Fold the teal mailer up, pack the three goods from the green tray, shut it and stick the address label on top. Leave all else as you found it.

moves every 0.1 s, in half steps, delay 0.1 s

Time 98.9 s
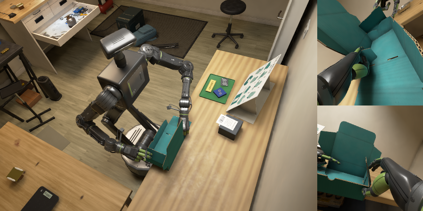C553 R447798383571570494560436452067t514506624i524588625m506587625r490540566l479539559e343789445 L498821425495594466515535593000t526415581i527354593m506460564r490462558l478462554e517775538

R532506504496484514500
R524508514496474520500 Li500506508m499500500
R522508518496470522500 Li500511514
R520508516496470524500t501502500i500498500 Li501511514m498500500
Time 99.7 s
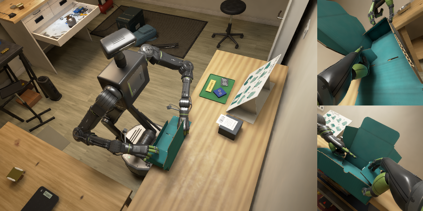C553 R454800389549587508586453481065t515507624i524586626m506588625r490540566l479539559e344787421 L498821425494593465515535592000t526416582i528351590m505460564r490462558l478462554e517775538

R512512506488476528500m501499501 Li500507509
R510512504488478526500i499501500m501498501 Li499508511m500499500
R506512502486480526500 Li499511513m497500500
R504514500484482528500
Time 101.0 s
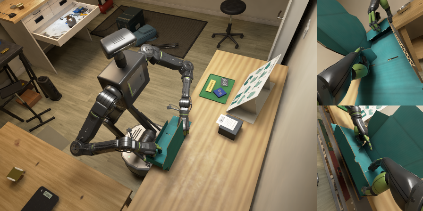C553 R454805390511599496598490516058t517511625i523582626m507585625r490540564l479539558e353774390 L498821426494594465515535592000t526415581i527356596m506460564r490462558l478462554e517775538

R486506494480472498500t501525494i499490499m499488498l501501498
R486506496480472494500t500516495i500489498m500486498r500500497l501501498
R486506496480474490500t499502500i500494499m500491500l501501498
R488504496480476486500t498496502i501497500m500493501r500500497l500500498
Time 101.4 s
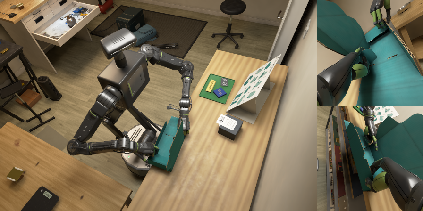C553 R451806388516597483592492539011t518541619i522566624m506568622r491540560l479540555e348771392 L498821425494594465515535592000t526415581i527356596m507460564r490462558l478462554e517775538

R490504496478476486500t498492503i501498500m500499501l500500498
R496506492478474488500t497491503i500499500m500502501r499501498l500500498 Li500501502m499500500
R510506486482472490500t497492502i500499500m500502501l500501499 Li500502504
R522506482484470492500t496493501i500499500m500503501r499502500l500501500 Li499505506
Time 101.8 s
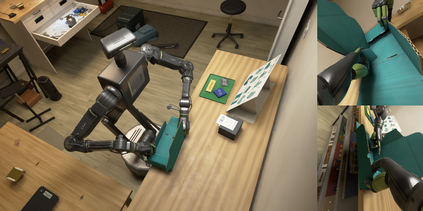C553 R450806388529592474583490555018t519534622i523567625m506566624r490540558l479540553e344770395 L498821426494594465515535592000t526415581i527355595m506460564r490462558l478462554e517775538

R536506478488466494500t495496501i501500500r500501502l500500502
R548506477494464494500t494491502i501509501m500508501r500500503l500499503 Li499511514
R560506473496464492500t494500500i502500500m500498500r500499503 Li501509512m500499500
R558504473498466492500t494504500m500497500r500499503l501499502
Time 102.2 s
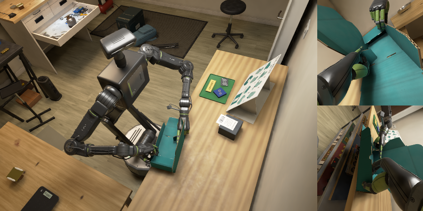C553 R456806384540588474567491573033t521522624i522568625m506571625r490541559l478541554e350766386 L499821426494593465514536592000t525416582i526352591m506460564r490462558l478462554e517775538

R536500482498478494500i501498500m500497500l501499502
R516500496i501499501m500498500r500500502
Rt494510499r500500502l500500502
hold
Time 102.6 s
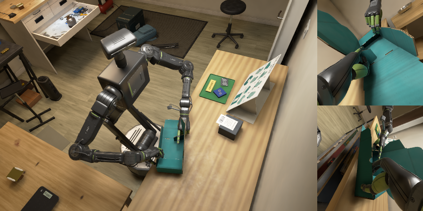C553 R464806379546587480555490583039t521515625i523568625m506569625r490540563l479539557e358765379 L499821425494593464514536592000t525416581i526353592m506459564r490462558l478462554e517775539

Ri501500500 Li502504504m500501500
R514502498500494498500t495517498i500497499m500496499 Li503504505m500502500
R532502484500482498500 Li504506507
R548502471500470498500r500500499l501500499 Li504512513
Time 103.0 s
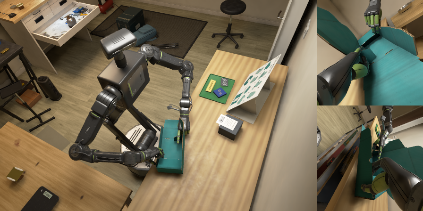C553 R465806378547586481553490584036t521516625i523566625m506568625r490540564l478540558e362766377 L499822426494594465514535593000t525415580i526352590m506460564r490462558l478462554e517775539

R554502465500466498500 Li505512514
R556502467500466498500 Li505511512m499499500
R556502467500466498500
R548502471500470498500
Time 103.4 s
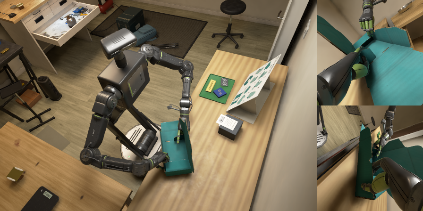C553 R476806370550586492533490594033t522519625i522566625m506567625r490540563l479539557e381772373 L499822426494593465513536592000t526415580i528355594m505461564r490462558l478462554e517775539

R528504482
R510504494500494498500t495513497i501497499m500497499
R500504496502498498500t495514497i500496499m500496499l500500499
R500506496
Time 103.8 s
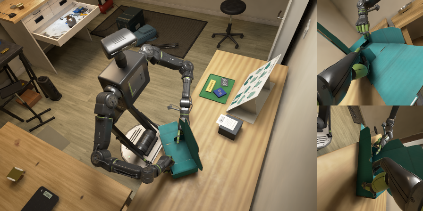C553 R480807367550586498524489597030t521522625i523567625m506566625r490540563l479539557e387773373 L499822426494593465513536592000t526415580i529356595m505460564r490462558l478462554e517775539

R500506494502498498500t494510498i501497500m500498500
R500506494504498498500
R500508494
R502508492502496498500
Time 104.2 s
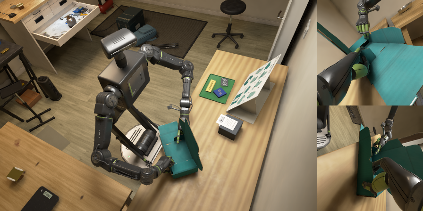C553 R480807366551586500524486596029t521524625i523570625m506566625r490540563l479539556e387774373 L499822426494593465514535593000t526415580i529356595m505460564r490462558l478462554e517775539

R502510492504496498500
R500510494 Li496502503m501500500
R500510494502498498500 Li492504506
R500512492504498498500t495509498i500492499m500497499 Li491504506
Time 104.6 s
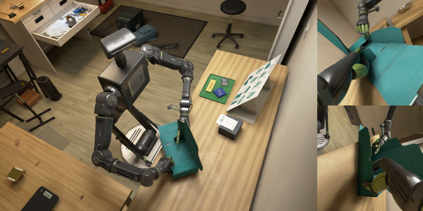C553 R480807366551586502524484596029t520525624i523571626m506566625r490540563l479539556e388774373 L499822426494594465514535593000t526415580i529356595m505460564r490462558l478462554e517775538

R498514492t496510498r500501499 Li493504506
R498514492504496498500t496511497i500490498m500496498 Li498506508
R498516492504496498500 Li504510512
R498516490504496498500t496512497i500488498m500495498r500500499
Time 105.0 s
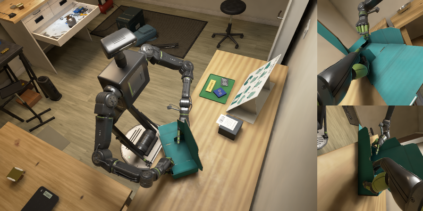C553 R480807365552585504524481595027t520527624i522571625m506566625r490541562l479539556e389775373 L499821426494594465515535593000t525415581i521351590m506460564r490462558l478462554e517775538

R496518490504496498500
R496518490508496498500t496512497i501487498m500495499l500501499
R496518490516494496500t496513497i501486498r500500499
R496516488522494494500t496514496m499495498
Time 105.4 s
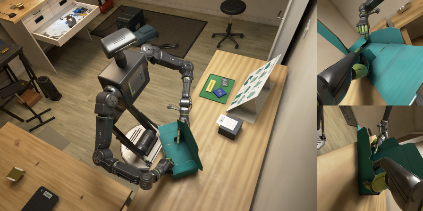C553 R480808365553584508524475594024t521529623i522572625m506564624r490541561l479540556e390776374 L499821426494594465515535593000t526415581i525355595m506460564r490462558l478462554e517775538

R496516488524494492500t496515496m499494498
R496514490520494492500t496515496i501484497r500500499l500500499
R496514494512494494500t495515495i501483496m500494498
Rt495516495i500482496r500501499
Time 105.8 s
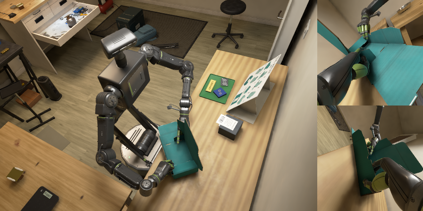C553 R480808364556580521524461589022t522531623i522573626m506563624r490541560l478540555e393778375 L499821426494594465515535593000t526415581i525355595m506460564r490462558l478462554e517775538

Rt495517494i500482496m500494497
hold
R496514498502494496500t495519493i501482496m500493497r500500499l501500499
R496514498508494496500
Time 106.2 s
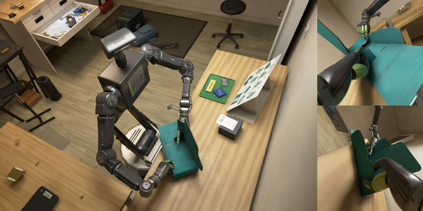C553 R480808364556580521524460589020t522532623i521571625m506562623r490542560l478540554e393778375 L499821426494594465515535593000t526415581i525355595m506460564r490462558l478462554e517775538

R496514496512494494500t495520493i501481496
R496514496512494494500t495521492i501480496
R496512498510494494500t494522491i500479495m500494498r499501499l500501499
R496512498
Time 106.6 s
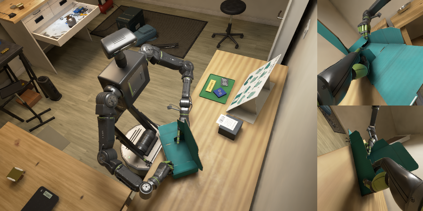C553 R480809364557578526524454586019t522533623i521572625m506560623r490542559l479540553e395778375 L499821426494594465515535593000t526415581i525355595m506460564r490462558l478462554e517775538

Rt494524490i500477494
Rm499494497r500500499
R496512500t494525489m499493497
R496512500506492494500
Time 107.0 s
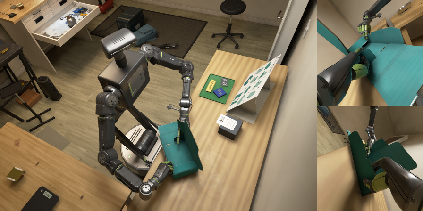C553 R480809363557577526524453585017t522533622i521571625m506560623r490542558l478541553e395778375 L499821426494594465515535593000t526415581i525355595m506460564r490462558l478462554e517775538

R496512498512492494500t495527488m500493497l500500499
R496512498516494492500
R496512498518494490500t495528487i500476494m500493497r500501499
R496512500516494492500t495529487
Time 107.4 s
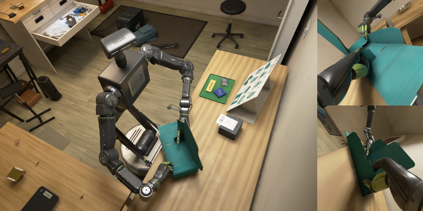C553 R480809363559574532523447581016t522534622i521572625m506559622r490542557l478541552e397779376 L499821425494594465515535593000t526415581i525355595m506460564r490462558l478462554e517775538

hold
R498512502504492494500
hold
Rt497529486i501474493m499491495r500500499
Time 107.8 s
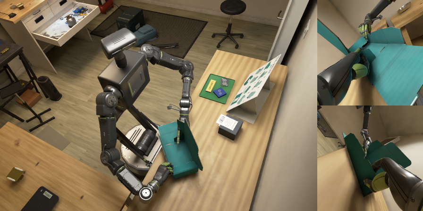C553 R480809363559572535522443579015t523535622i520572625m506558622r490543557l478541552e398779376 L499821425494594465514535593000t526415581i525355595m506460564r490462558l478462554e517775538

R498510504
R498506504
R488504506504498494500
R468504516504508494500
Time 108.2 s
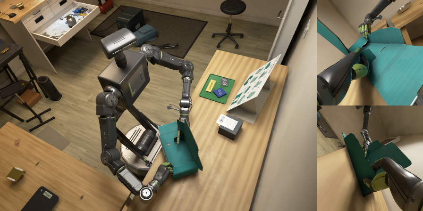C553 R480809363559572535522443579012t525536622i521571625m506556621r490543556l478541551e397780376 L499821425494594465515535593000t526415581i525355594m506460564r490462558l478462554e517775538

R450506523502516494500t494523488l500501499e406512519
R442508533502518494500e396506525
R443508537502518492500t491520490i500479494
R449508539502520492500t491518491m500498499 Li501502503
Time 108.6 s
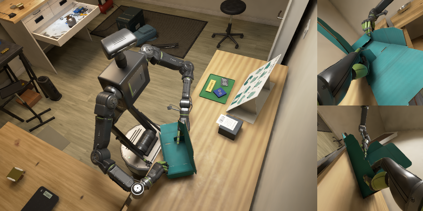C553 R471808367564572526535443574000t530544618i521566624m506552619r490543556l478542551e375780381 L499821425494594466515535593000t526415580i526355595m506460564r490462558l478462554e517775538

R453508543500520494500 Lt499499500i502504505
R455508547500520494500 Li502507508
R457508549500520494500 Li501508510
R463508546500516494500 Lt499500499
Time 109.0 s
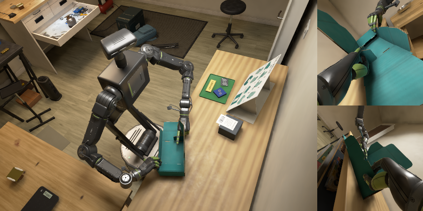C553 R461808373568572513548443566000t530544618i520566624m506552619r490543556l478542550e356779391 L499821425494594466515535593000t525414580i529354593m506460564r490462558l478462554e517775538

R480508530500506494500e470506536 Li498506508
Li495508510
Li494510511
R502500500500500500500 L502500500500500500500i494512513
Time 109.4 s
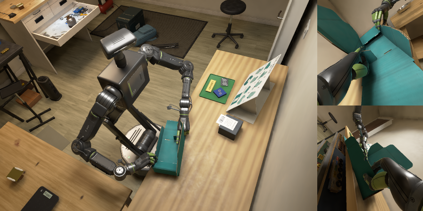C553 R457808377569572509552442563000t531545618i520566624m506552618r490543556l478542550e352778395 L498821425494594466515535593000t524415581i527353593m506460564r490462558l478462554e517775538

Li495512512
hold
hold
hold
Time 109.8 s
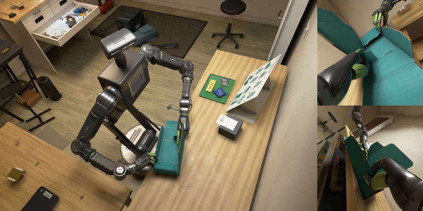C553 R458808377568573508554443562000t531545618i521564624m506552618r490543556l478542550e352778394 L498820425494593464515536592000t524415581i523362602m506460564r490462558l478462554e517775538

hold
R490504516496500490500 L508524508510498500500
R480508530496504486500 L510540512514496498500
R469510544498510490500 L510540514i505495495
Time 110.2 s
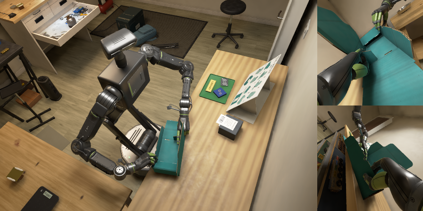C553 R456808378570571506554442561000t531546617i520564624m506552618r490543556l478542550e349779399 L498821424495594466515534593000t524414579i524360600m506460564r490462558l478462554e517775537

R467510552498518494500 L508538516512496500500i507498498
R471508554500522498500e449498579 Li508502503
R475508552502522504500 Li505505507
R481506552504522512500 L506530508i500504507
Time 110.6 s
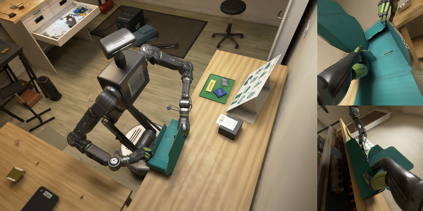C553 R449808387570571496563442551000t532548616i520564624m506552618r490543556l478542550e338776413 L499822425495594467514534593000t524414579i532351588m506460564r490462558l478462554e517775538

R489504544504518514500t489514494 L504530508510500498500i494504507
Li488506509
R504506510498500498500 L506532510i486510514
Lt500499499i486510513
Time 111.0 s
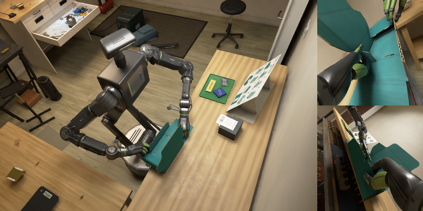C553 R446808393563577491573446542000t531547617i520561623m506551618r490543556l478542550e333770414 L499822425495594466514534593000t523414580i529348584m506460564r490462558l478462554e517775538

Li489510513
Li493510514
R504500500500500500500 L504500500500500500500i498510514
Li502511514
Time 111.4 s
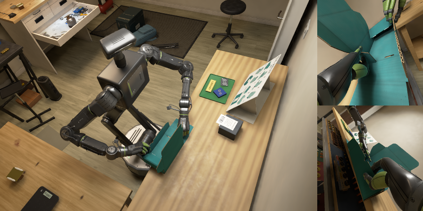C553 R446808393563577491573445541000t531547617i520561623m506552618r490543556l478542550e333770414 L499821425496594466515534593000t522415582i523351590m506460564r490462558l478462554e517775538

L504506500i507504505
Rt490520490i500483495m500493499 Li509501501
Li507501499
R504500504 L504514504506498502500i503500500
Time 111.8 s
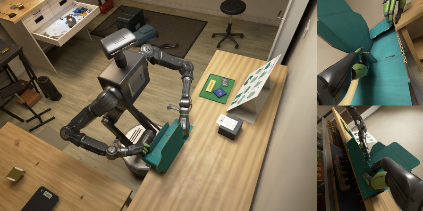C553 R446808393562578491574446540000t532546618i522558623m506550619r490543556l478542550e333770414 L499820425495593464515536592000t523414580i532354594m506460564r490462558l478462554e517775538

R504502510496502500500 L506532510512498502500i496501501
R506502514496502502500 L508542514514498500500i488505506
R504504514 L508540514t499500500i487509511
L506532510510498500500t499499499i487510511
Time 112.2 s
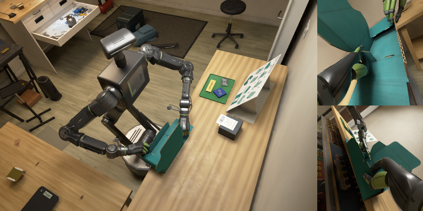C553 R446807394560579490576448539000t533546619i522558624m506548619r490543556l478542550e332767413 L499822425495594467514534593000t523414579i527352590m506460564r490462558l478462554e517775538

R506508508 Li490507508
Li495504506
R508508504498496498500 Li501504507
R512508498502494504500 Li507504507
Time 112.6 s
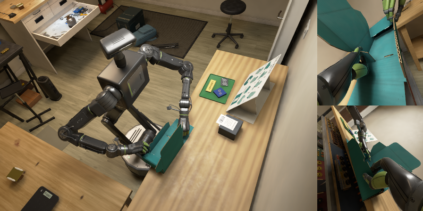C553 R446807394560579490576448539000t533546619i522558624m506547619r490543556l478542550e332767413 L498822425495594466514534593000t522413579i521352590m506460564r490462558l478462554e516775538

R518508490504492510500
R522508482504490510500e523498454
R522506480504490510500e526512466 Li499509512
R520506480502490506500e524514474 Li497510514
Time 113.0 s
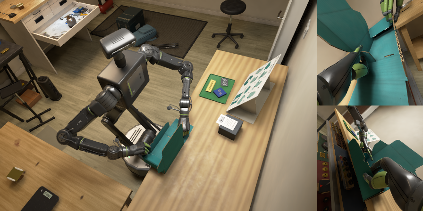C553 R448808392554584497577451541000t532547618i522556623m506546618r490543556l478542550e335764403 L499822425494594466514534593000t522413579i529349586m506460564r490462558l478462554e517775538

R516506480500492502500 Li496511514
Li497511513
L504532508i498511513
R504506496498500498500
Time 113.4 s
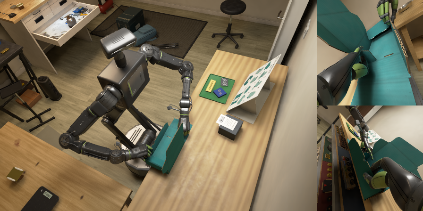C553 R450808390551586502577454544000t532548618i522556623m506547618r490543556l478542550e339765398 L499822425494594466513534593000t522413579i526353591m506460564r490462558l478462554e517775538

Li501505507
hold
R504504494t496512494i499491496
R504504494496502500500t498503499i500498499m500499500
R504504494492502502500t500498500i500501500m500502500
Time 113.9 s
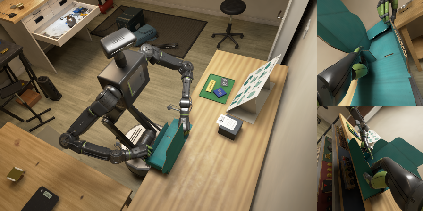C553 R450808390551586501577454544000t532548618i522556623m506547618r490543556l478542550e339765398 L499822425494594466513534593000t522413579i527352590m506460564r490462558l478462554e516775538

R504502494492502504500t499496500i500503500m500504500
R502502494492502504500t497491502i500507501m501509501r500500501l500499501e498498500
R502502492490504506500t489480505i501514501m501518504r500498504l500498503e498500502
R502498494488506508500t486476506i501516502m501521506r500499503l501497504e498490496
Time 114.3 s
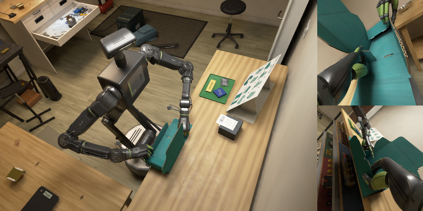C553 R450808388547588494579460546008t530538620i523565624m507558620r490542557l478541552e339763397 L499822425494594466513534593000t522413579i527352590m506460564r490462558l478462554e517775538

R500496496486506510500t484477504i501506501m500520505r500498506l501499504e500484492
R502496496486504508500t484483502i500499501m498514504r500499505
R502496496488504508500t486490500i500496500m498508502r500500504l500500502e500492494
R502496496488504508500t495506500i500499500m499500500r500500504l501499504
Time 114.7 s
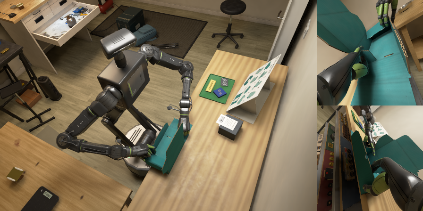C553 R449807387541590483583470546047t511514624i524572626m506579626r490540563l478540556e338760395 L499822425494594466513534593000t522413579i527352590m506460564r490462558l478462554e517775538

R502496496486504508500t505524497i499496499m500490498r500500501l501499502e502504502
R502498496488504508500t510539491i499488497m500483495r500500498l501500499
R502498498t509541485i498480494m500480493
R502500498498500502500t502524490i499487496m500488496r500500497l501500497
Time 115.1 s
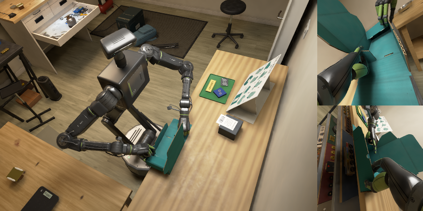C553 R449807386536590476586478546010t521540621i523565624m506565622r490541563l479539556e338760396 L499822425494594466513534593000t522413579i527352590m506460564r490462558l478462554e516775538

R504500500t496510496i499491498m500495499r500500497l500501498
Rt492499501i500495499m500503502l500500498
Rt491495502i501498500m500506503r500500497l500500498
Rt491492503i501500501m501509504l500501498
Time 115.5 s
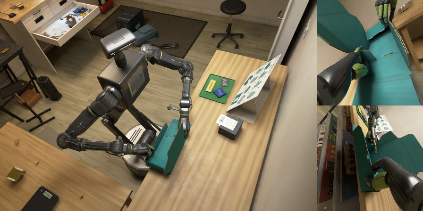C553 R449807386536590475586478546008t521541621i522565624m506563623r490540560l479540554e338761396 L499822425494594466513534593000t522413579i527352590m506460564r490462558l478462554e516775538

Rt491493502i501501500m501506502r500501497l500501498
Rt493494502i501501500
Rt495495501i501501500m500501500r499502499l500501500
R504500498500500500500t497498500r500501501l500500501
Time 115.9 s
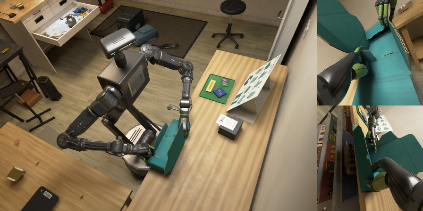C553 R449807386536590475586478546019t517534623i523566624m507569625r490541557l479541552e338761396 L499822425494594466513534593000t522413579i527352590m506460564r490462558l478462554e516775538

R506500496500502504500t500501499i500499500r500500501
R508498494500504506500t501501499i499500500m500501500r500499500l500499500
R508498494500506506500t501499500i499503500m500503500
R510498494500508508500t500495500i500506500m500505500r500499500
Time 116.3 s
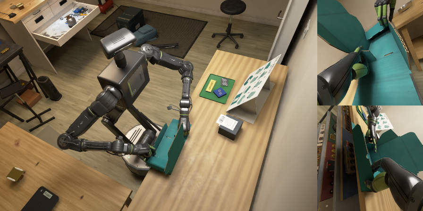C553 R449807385532591474588481543022t518533623i522567625m507571625r490541558l478540552e340761394 L499822425494594466513534593000t522413579i527352590m506460564r490462558l478462554e516775538

R510498494500508508500t498476501i501520500m500519500r500498503l500500503
R510498494500506508500t496471501i501520501m500522500
R508500494502506508500t497476500i501513500m499516500r500500505l501500502
R508498494502508506500t499493500i500501500m500503500r500501504l500500502
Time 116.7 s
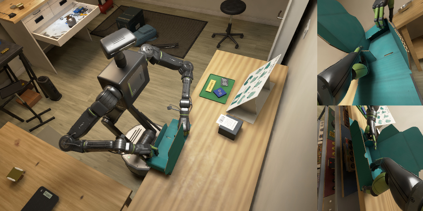C553 R451806384526593473591486538070t515506624i524588625m507592625r490539561l478540555e343762391 L499822425494594466513534593000t522413579i527352590m506460564r490462558l478462554e516775538

R510498496502510506500t500502500m500497500
R512498498504510506500r500500502l500500502
R512498498504510506500m500497500r500500502
R510498496504510506500m500498501l500500502
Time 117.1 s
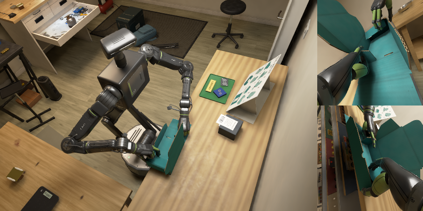C553 R452806383521594474594488532066t515507624i524586625m507590625r490540565l478540557e345763389 L499822425494594466513534593000t522413579i527352590m506460564r490462558l478462554e516775538

R510498496506510506500m499498501
R512498496506512506500l500500501
R512500496504512504500l501499501
R510500498504510504500l501499501
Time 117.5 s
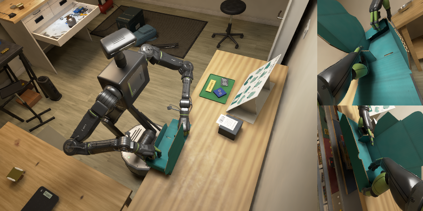C553 R454806383514596476597491522065t515507624i523585625m506588626r490540566l478540559e350764386 L499822425494594466513534593000t522413579i527352590m506460564r490462558l478462554e516775538

R508498498
R506500498500502502500t499502500
hold
Rt499503501
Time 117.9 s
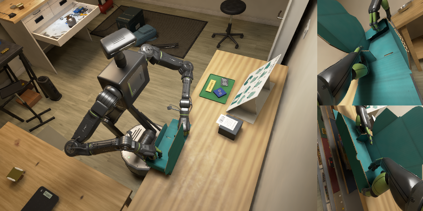C553 R455805382513596477598492519066t515506624i523585625m506588626r490540566l479539559e351765385 L499822425494594466513534593000t522413579i527352590m506460564r490462558l478462554e516775538

R502500500
R502500500500500504500t499504501m500501500
R500502498498502512500t500503500i500498500m500498500
R498504498496502518500t500511499i500494500m500494499r500500498l500500499
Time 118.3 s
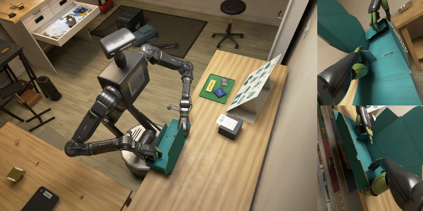C553 R454805382509597476598496519064t515508625i523585625m506589626r490540566l479539559e352763383 L499822425494594466513534593000t522413579i527352590m506460564r490462558l478462554e516775538

R498504498494502518500t501521497i500489499m500488498r500500497l500500497
R498504498494502518500t501523497i499489499m500487498l501500497
R498504498494502518500t500510499i500497500m500494500r500500497
R500504498496502516500t500506499i500494500m500491500r500500497l501501498
